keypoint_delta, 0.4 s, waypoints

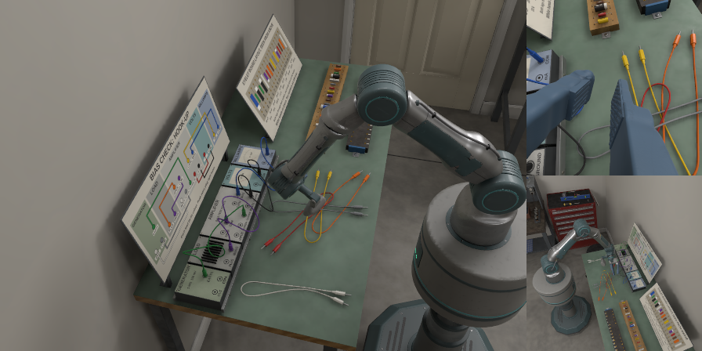R 62 1195 1109, 22 67 71, 76 34 -56, 24. Base. Camera 1328, -4 73 68, 100 5 0

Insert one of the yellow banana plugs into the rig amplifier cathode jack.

R544545564501469522530450531
